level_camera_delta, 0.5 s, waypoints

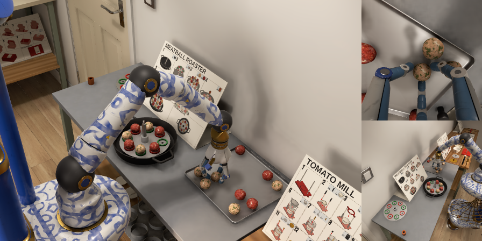R 133 1205 1239, -2 100 0, -54 -1 84, 41, tips 0 -28 147, 25 14 147, -25 14 147. Base. Camera 1235, 0 61 79, 100 0 0

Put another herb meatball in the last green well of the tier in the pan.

R500505500500500500478t500510497i489494496m511494496
